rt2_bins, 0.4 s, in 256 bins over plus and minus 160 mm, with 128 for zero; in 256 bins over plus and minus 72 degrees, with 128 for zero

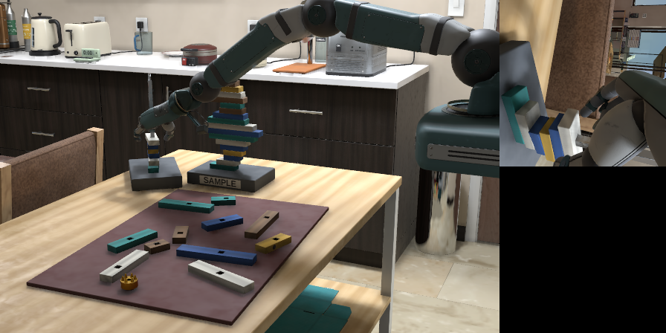R 882 -45 121, 49 -53 -69, 75 66 4, 39, tips 15 9 124, 15 84 125, 7 43 74. Base. Camera -113 1377 526, 43 -86 -27, -90 -44 -1

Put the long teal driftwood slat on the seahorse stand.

0 87 167 137 130 131 133 151 128 128 128 128 128 128 128 128 128 128 128 128
